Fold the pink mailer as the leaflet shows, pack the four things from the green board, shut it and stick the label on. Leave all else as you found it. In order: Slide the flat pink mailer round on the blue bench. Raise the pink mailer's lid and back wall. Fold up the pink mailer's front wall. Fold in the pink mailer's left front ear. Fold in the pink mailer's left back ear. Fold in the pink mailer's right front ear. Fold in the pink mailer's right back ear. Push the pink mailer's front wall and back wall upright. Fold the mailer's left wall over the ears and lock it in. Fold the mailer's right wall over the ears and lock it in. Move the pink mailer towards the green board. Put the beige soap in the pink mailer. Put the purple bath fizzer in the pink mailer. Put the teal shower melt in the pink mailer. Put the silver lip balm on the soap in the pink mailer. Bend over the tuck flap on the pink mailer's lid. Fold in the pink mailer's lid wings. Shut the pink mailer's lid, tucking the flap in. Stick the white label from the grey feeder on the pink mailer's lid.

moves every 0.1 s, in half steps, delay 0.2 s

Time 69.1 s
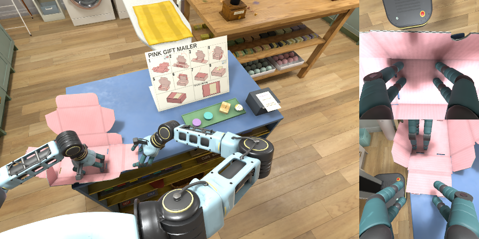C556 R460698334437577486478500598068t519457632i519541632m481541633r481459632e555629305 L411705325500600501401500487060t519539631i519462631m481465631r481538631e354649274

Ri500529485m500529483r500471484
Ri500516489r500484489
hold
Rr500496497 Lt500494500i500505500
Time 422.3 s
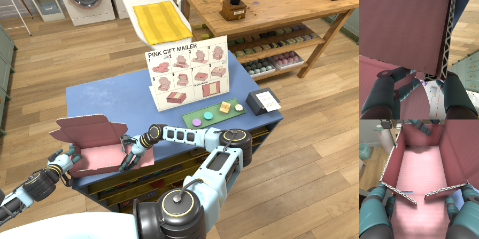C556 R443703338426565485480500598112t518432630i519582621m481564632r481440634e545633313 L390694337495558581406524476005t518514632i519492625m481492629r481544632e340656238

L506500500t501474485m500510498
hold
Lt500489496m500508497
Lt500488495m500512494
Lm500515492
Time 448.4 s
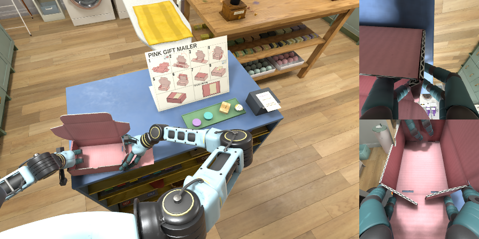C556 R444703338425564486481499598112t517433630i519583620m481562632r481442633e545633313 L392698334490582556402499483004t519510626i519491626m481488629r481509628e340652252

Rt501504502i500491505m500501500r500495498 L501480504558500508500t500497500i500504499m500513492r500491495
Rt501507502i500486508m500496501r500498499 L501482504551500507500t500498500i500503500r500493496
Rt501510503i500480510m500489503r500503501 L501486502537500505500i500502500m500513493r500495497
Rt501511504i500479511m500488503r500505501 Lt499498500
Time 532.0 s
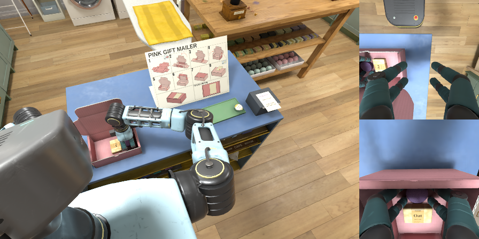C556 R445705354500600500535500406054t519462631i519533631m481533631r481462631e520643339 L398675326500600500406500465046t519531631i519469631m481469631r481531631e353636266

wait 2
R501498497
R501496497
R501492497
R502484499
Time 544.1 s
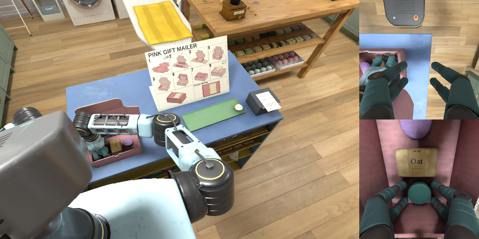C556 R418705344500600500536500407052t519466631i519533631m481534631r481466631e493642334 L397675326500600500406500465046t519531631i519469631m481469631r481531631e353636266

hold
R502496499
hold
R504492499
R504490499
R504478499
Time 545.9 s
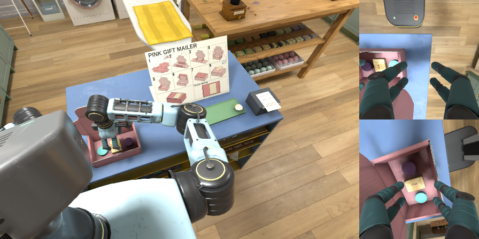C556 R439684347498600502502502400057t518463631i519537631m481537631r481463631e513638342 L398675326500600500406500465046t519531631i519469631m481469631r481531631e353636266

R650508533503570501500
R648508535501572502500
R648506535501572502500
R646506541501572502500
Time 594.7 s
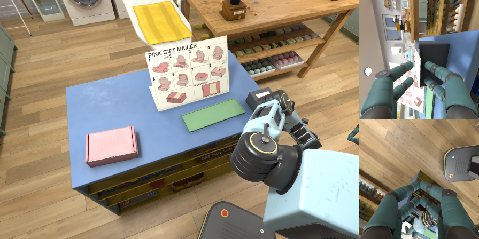C556 R677668341498598517448514416000t518495630i519508630m481508631r481495631e720610268 L621691394468514593505599487017t519517631i519484631m481483632r481517631e583632352

Lt500495500i500506500m500506500r500494500
Lt500495500i500506500m500506500r500494500
L497498499t500495500i500506500m500506500r500494500
Lt500495500i500506500m500506500r500494500
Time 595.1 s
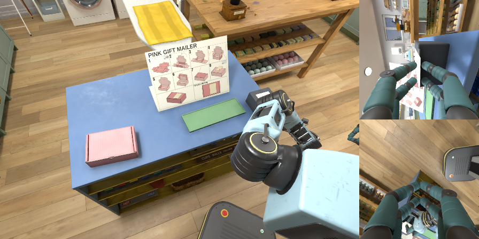C556 R677668341498598517448514416000t518495630i519508630m481508631r481495631e720610268 L621691394468514593505599487007t519512631i519489631m481489632r481512631e583632352

Lt500498500i500503499m500503499r500497499
Lt500493496i500511494m500512494r500489494
Lt500488493i500519488m500520488r500480488
Lt500486491i500523485m500524485r500476485
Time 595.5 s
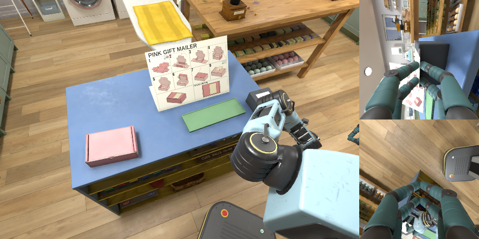C556 R677668341498598517448514416000t518495630i519508630m481508631r481495631e720610268 L621691394468514593505599487000t519507632i519493632m481493632r481507632e583632352

Lt500487493i500522487m500523486
Lm500522487r500477487
Lr500478487
Ri500497498
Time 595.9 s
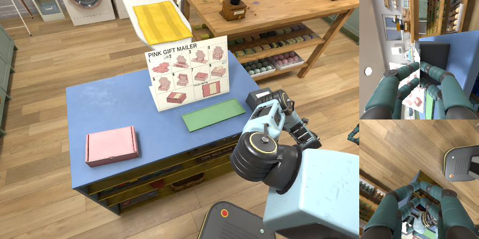C556 R677668341498598517448514416000t518495630i519508630m481508631r481495631e720610268 L621691394467514593505599487000t519506630i519495630m481495631r481506630e582631352

hold
L501496489
Ri500497499 L506490479495500497500
L510480467491500497500
L513470456486502496500
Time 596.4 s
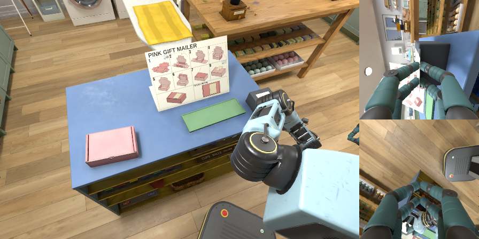C556 R677668341498599517448514416000t518495630i519509630m481508631r481495631e720610268 L621690394467514593505599487000t519506630i519495630m481495631r481506630e582631352

L512452454485500494500e496462514
L509438463483500493500e492450520
L508426466481500494500
L508418466481504494500e486436521
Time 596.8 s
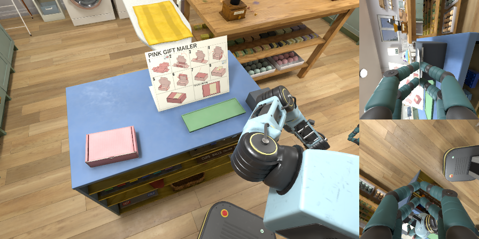C556 R677668341498598517448514416000t518495630i519509630m481508631r481495631e720610268 L623686388469521593507598480000t519506630i519495630m481495631r481506630e582628353

L510420455482514495500e485432520
L512430439484528497500
L514446420485544499500
L515462405488562502500
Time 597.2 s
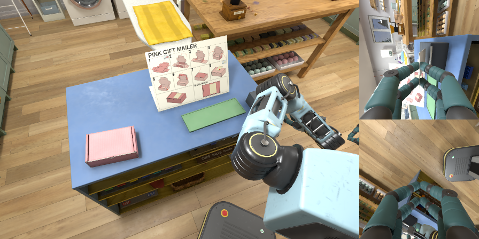C556 R677668341498599517448514416000t518495630i519509630m481508631r481495631e720610268 L625673381475533591509594468000t519506630i519495630m481495631r481506630e579616357

L517472391490576501500e478450511
L519478384490584501500e482444508
L520482380490588501500e483446506
L520482380490588501500e482446504
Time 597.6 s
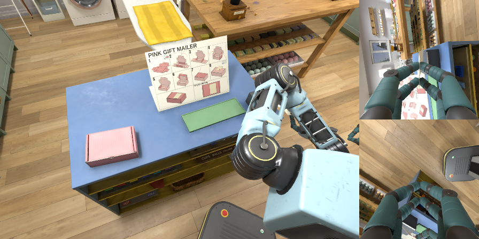C556 R677668341498598517448514416000t518495630i519509630m481508631r481495631e720610268 L629668368503538592498592462000t519506630i519495630m481495631r481506630e576610359

L515486398490574503500e485454501
L509490432494550502500
L503496465
hold
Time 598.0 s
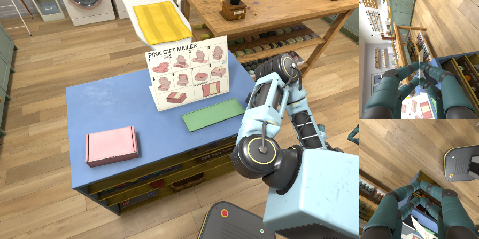C556 R677668341498598517448514416000t518495630i519509630m481508631r481495631e720610268 L633666350541543580480590462000t519506630i519495630m481495631r481506630e574602359

hold
hold
B499501501
Ri500496499 B496506507
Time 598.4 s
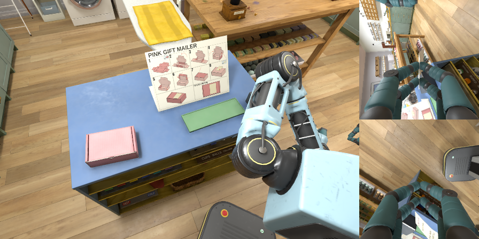C556 R677668341498598517448514416000t518495630i519509630m481508631r481495631e720610268 L633666348547544577477590463000t519506630i519495630m481495631r481506630e573600359

B489515518
B481527531
B473537543
B468546552
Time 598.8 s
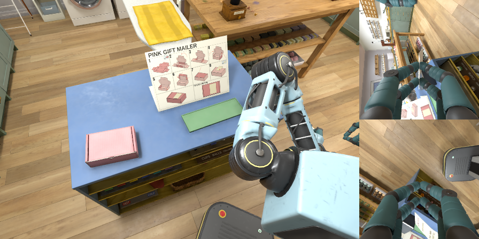C556 R671668343497598517451513414000t518495630i519508630m481508631r481495631e717610270 L627666348544544578478590462000t519506630i519495630m481495631r481506630e568600358

B463551558
B461553561
B460552562
B463549559
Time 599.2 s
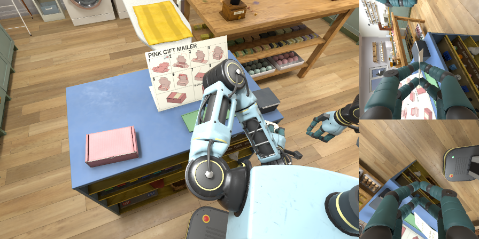C556 R632668348495599517464514408000t518495630i519508631m481508631r481495631e692610283 L588666347532544584485590459000t519506630i519495630m481495631r481506630e533600349

B467545553
B473537544
B480528532
B488516519
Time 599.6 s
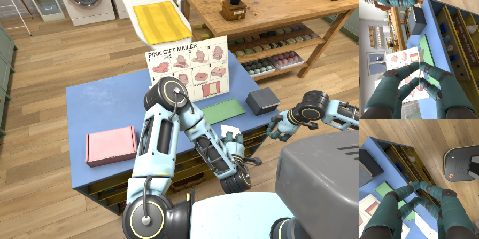C556 R593667347493599516480514403000t518495630i519508631m481508631r481495631e662610293 L550665339518543588492590457000t519506630i519495630m481495631r481506630e494600332

B496508509
B502509509
B507520517
B509534528
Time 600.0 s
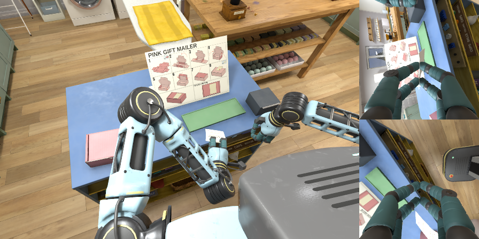C556 R581668346492598515485514402000t518495630i519508631m481508631r481495631e650610295 L538665335514543589494590457000t519506630i519495630m481495631r481506630e479600323

B511546538
B513555546
B514562552
Ri500497498 B515565555
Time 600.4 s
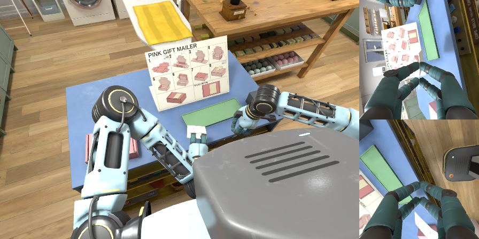C556 R557668354490598514493514401000t518495630i519508631m481508631r481495631e633610307 L515666340506544590497590456000t519506630i519495630m481495631r481506630e461600322

B515566556
B515564555
Ri500497499 B513560551
B512553545
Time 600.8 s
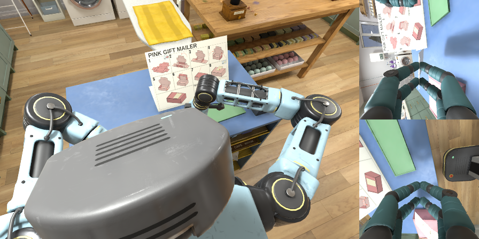C556 R512668362488598513508514401000t518495630i519509630m481508631r481495631e595610327 L473666341492544590504590457000t519506630i519495630m481495631r481506630e423600316

Rr500503498 B510544537
B508532528
B505519517
hold
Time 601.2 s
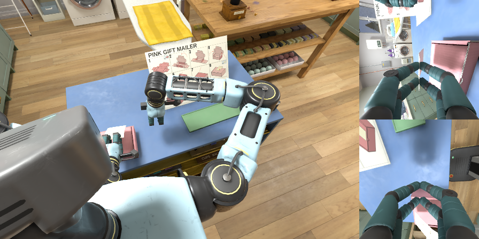C556 R473668362487599511521514403000t518495630i519509630m481508631r481495630e556610340 L437666337480544588510590458000t519506630i519495630m481495631r481506630e387600304

hold
hold
hold
hold
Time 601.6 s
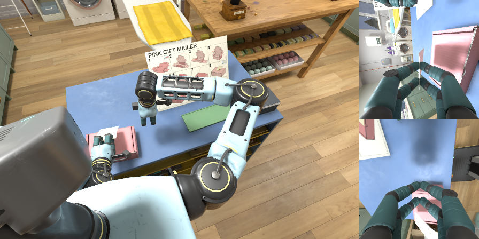C556 R471668362486598511522514403000t518495630i519509630m481508631r481495630e553610341 L436665337479544588510590458000t519506630i519495630m481495631r481506630e385600303

hold
hold
Rr500504499 Li500520488m500522486r500478486
hold
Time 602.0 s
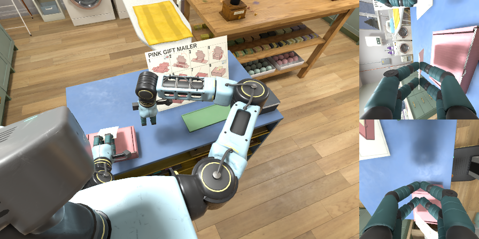C556 R470668362487599511522514404000t518495630i519509630m481508631r481495630e553610341 L435666337479544588510590458000t519506630i519495630m481495631r481506630e385600303

hold
hold
R473502494494500508500 L502526499
R447508492490498516500 L507550502
R425512491487498523500 L507568502
